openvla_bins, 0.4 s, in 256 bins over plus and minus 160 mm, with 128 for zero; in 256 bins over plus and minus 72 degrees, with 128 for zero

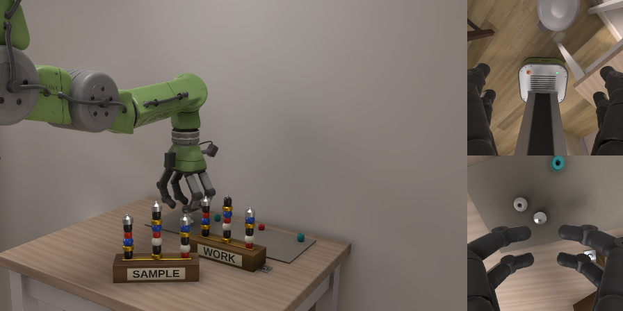R -106 119 1150, -2 97 23, 73 17 -67, 28, tips 18 -22 131, 18 22 131, -18 22 130, -18 -22 131. L -569 5 1063, -3 97 23, 98 -1 18, 126, tips 18 74 147, 18 -74 147, -18 -74 147, -18 74 147. Base. Camera 1253, 3 -97 -23

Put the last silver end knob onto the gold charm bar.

127 141 134 128 116 125 57 128 128 128 128 128 128 128 128 128 128 128 128 128 128 128 128 128 128 255 128 128 128 128 128 128 128 128 128 128 128 128 128 128 128
